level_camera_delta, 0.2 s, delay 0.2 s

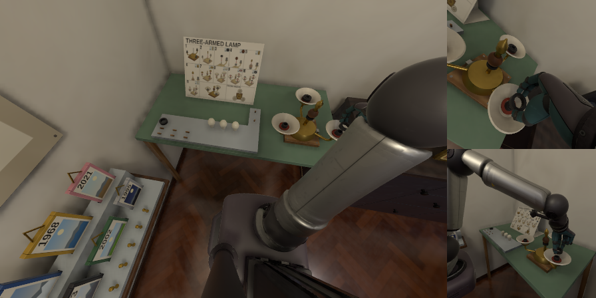R 509 483 393, 0 100 0, 6 0 100, 37, tips 15 20 125, 24 72 125, 6 72 125, -10 43 56, -22 42 51. Base. Camera 1427, 0 87 50, 100 0 0

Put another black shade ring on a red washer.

R500533499500500500485t501511498i499494499m500496499r500500500l500500500 B500500500
